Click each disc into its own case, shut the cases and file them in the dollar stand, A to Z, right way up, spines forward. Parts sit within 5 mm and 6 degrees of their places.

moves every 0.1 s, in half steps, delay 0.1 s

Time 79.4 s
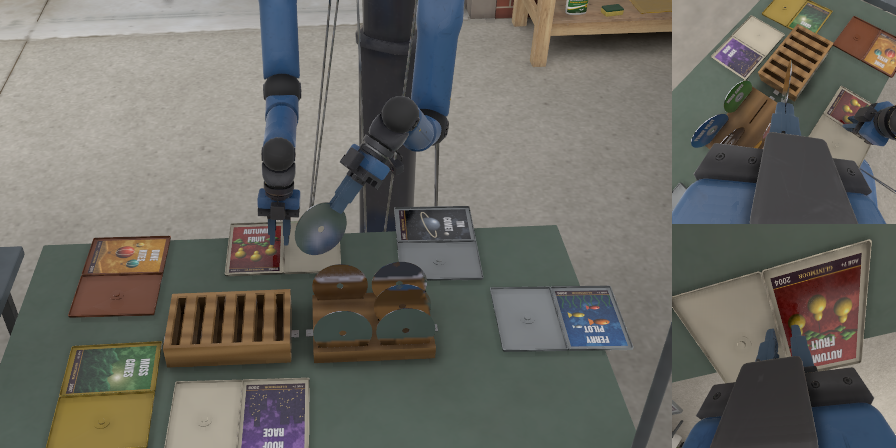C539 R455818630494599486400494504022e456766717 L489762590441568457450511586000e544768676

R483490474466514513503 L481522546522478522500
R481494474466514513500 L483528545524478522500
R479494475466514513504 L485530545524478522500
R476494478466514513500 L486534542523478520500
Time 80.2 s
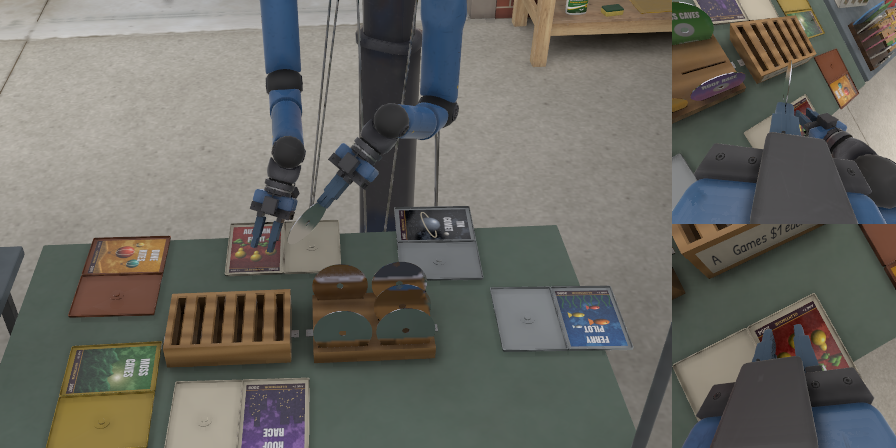C539 R445815620470577444406486531029e456769732 L482775610435563458428465560000e553770699

R456490487465512509505 L491538543524478522500
R448484487463510510500 L492538542523478520500
R440480490463508508503 L494538542523478520500
R432472492462506506500 L494538542526478521500
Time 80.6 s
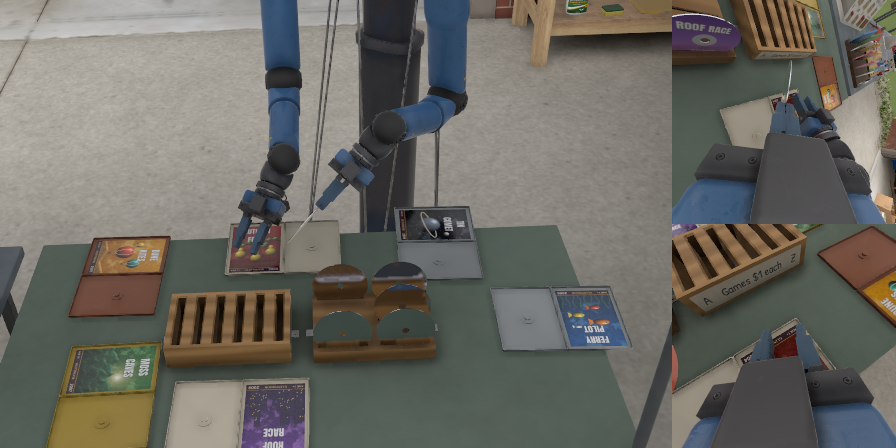C539 R434812617460557428410489542037e455770737 L480784619432560457427444539000e559768709

R422466493462506506504 L496538539526478521500
R411460497461504504500 L498540539524478522500
R404456503463500501504 L500538540524480522500
R403458512462496499500 L502538539523480520500
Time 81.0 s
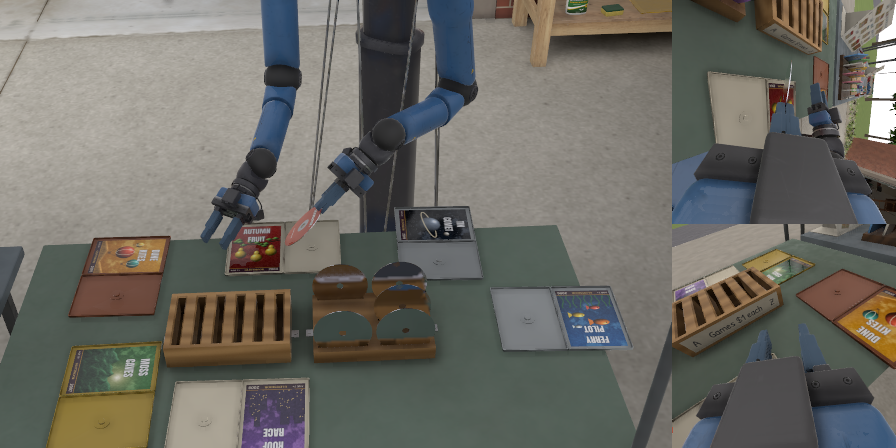C539 R416805615456534417411500546045e455770742 L479793628430557457433428514000e567766717

R405466520464494499504 L503538535523480520500
R419484534465490494500 L504540532524480522500
R437502547465486490503 L505538530524480522500
R467524561470482486500 L506540525524480522500
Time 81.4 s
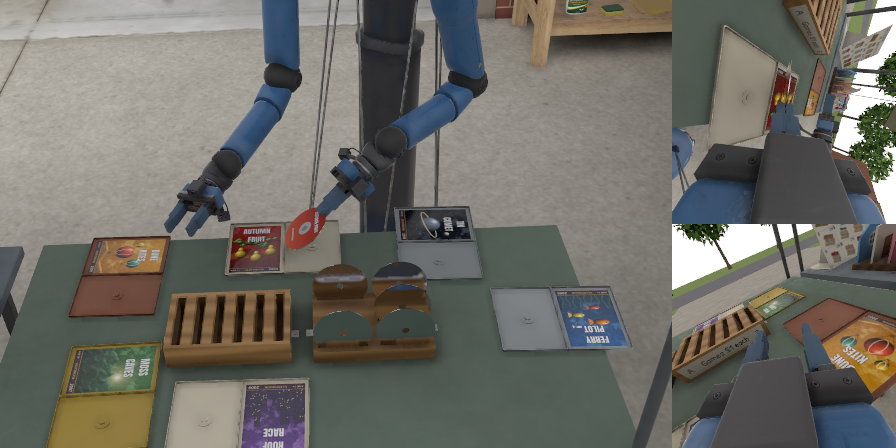C539 R397800621462511408409515539052e454770743 L480801635428553456445417491000e573763721

R495536563476480484500 L506538519521480521500
R505526542486486490500 L506522511512488513500
L502506506506496505500
L500500500
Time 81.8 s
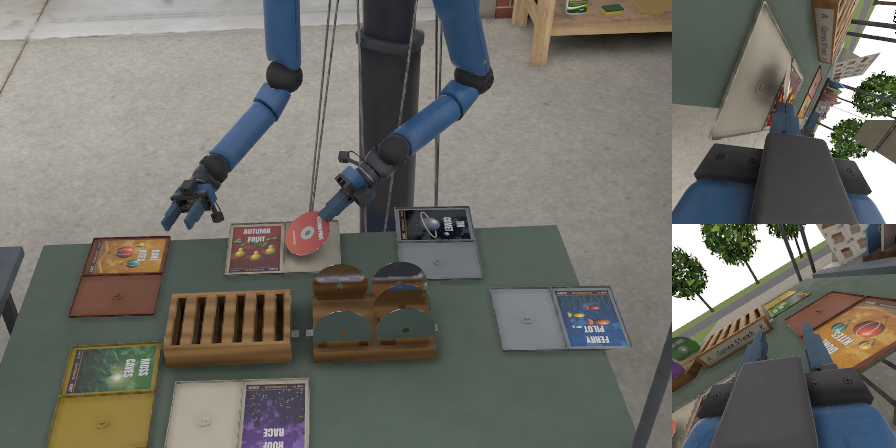C539 R395806632474500404407527525052e455770744 L481807639427550454457413474000e577761723

hold
hold
hold
L498498501
hold
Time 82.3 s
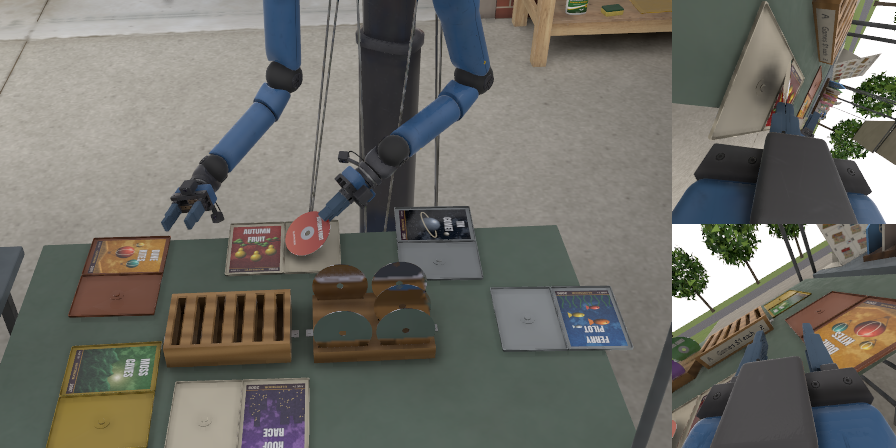C539 R395806632474500404407527525052e455770744 L481808639427550454457414474000e577761723

hold
hold
R525518526497490490500 L504512499499500503500
R547536550494478481500 L506522498499500503514
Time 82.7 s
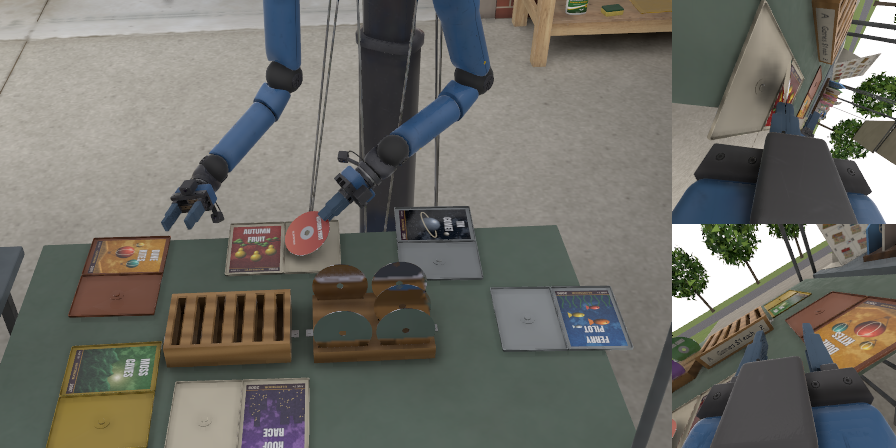C539 R396806632475500403407528524052e455770744 L480808639427550454457413474000e577761723

R555538560495472477500 L506516498501500502500
R550530558497472476500
R547530554498472475500
R544528551501470477500
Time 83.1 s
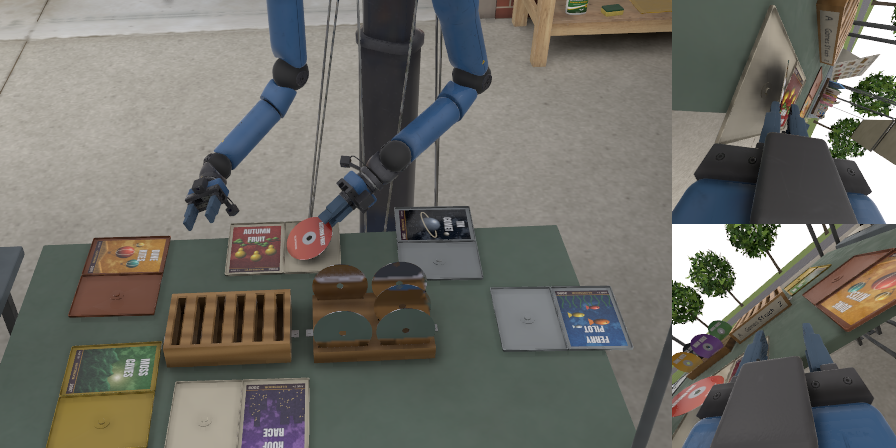C539 R407814645494500400411545505052e459770748 L481811638426549454459413474014e576761723

R540526546503470478500
R537526543503472478500
R534524540503472478500
R535522537505470477500
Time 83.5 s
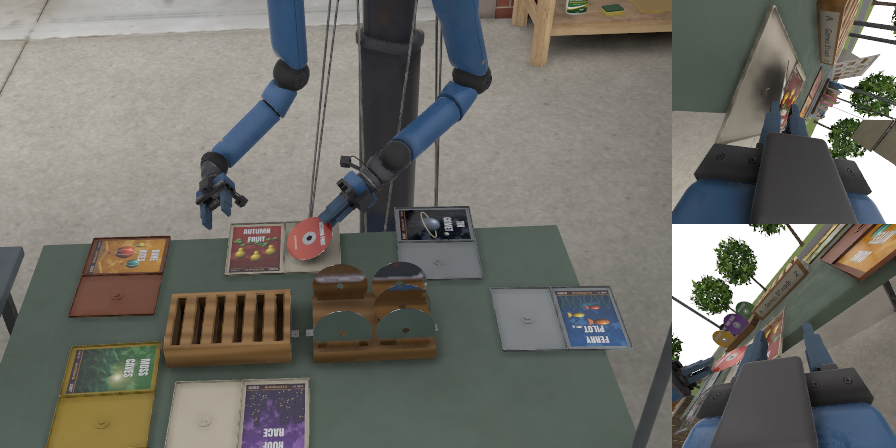C539 R416820655516501401421560488052e460770747 L481811638426549454458413474014e576761723

R536520533508470479500
R532516528508470479500 L500504500
R531512519506470479500 L506518505
R532506507507472481500 L511532507
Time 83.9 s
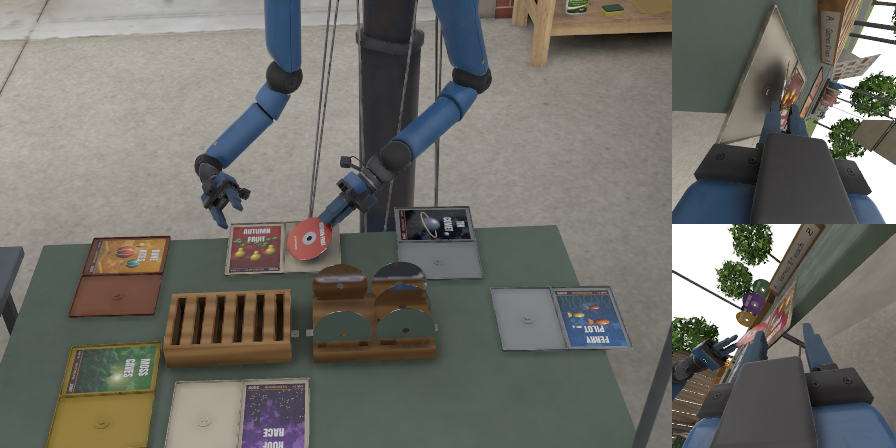C539 R423824662538501407437573475052e455770744 L482811638426549454459413474014e576761723

R532502483505480488500 L511540507
R531500465502490493500 L510538505
R531500452501496497500 L514522506
R527498452 L518506511
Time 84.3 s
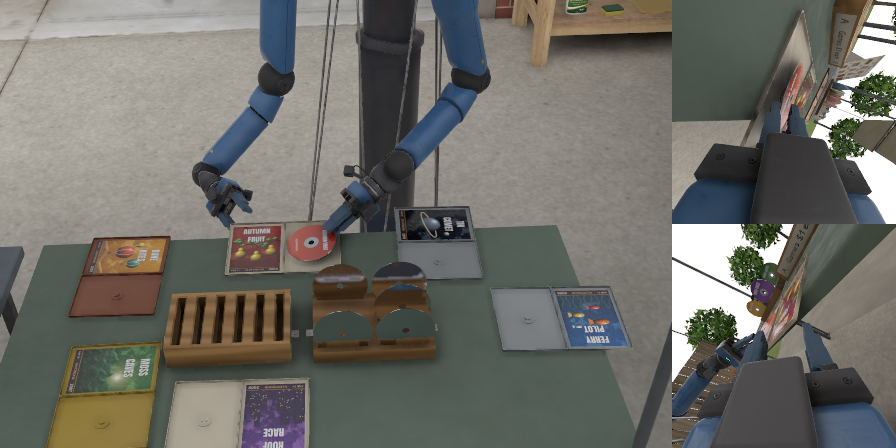C539 R430824657549500413447579470052e450770741 L484819640426549454459413474014e575761724

R516498472 L519500513
R506500492 L516496510501502497500
L517484501506506492500
L517474488512508484504
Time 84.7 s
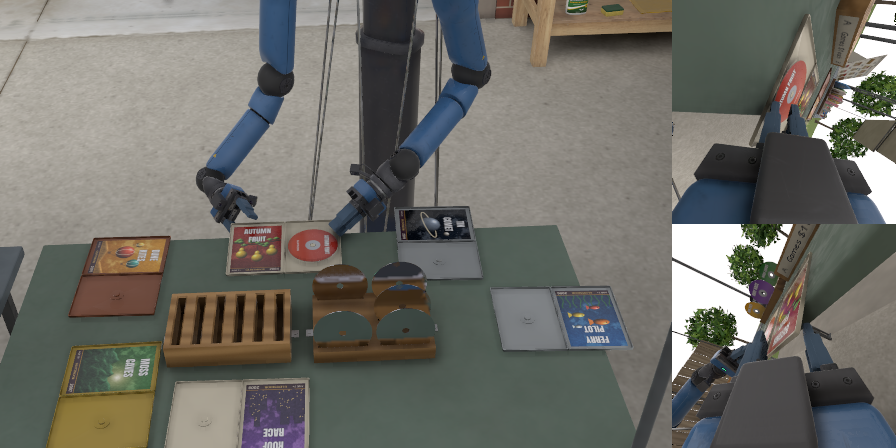C539 R434824652549500413446579470052e450770740 L488819642426551456457414473014e576760727

L512482477518508477500
L505494469521508472507
L496500468522506470500
L487502473519504469503
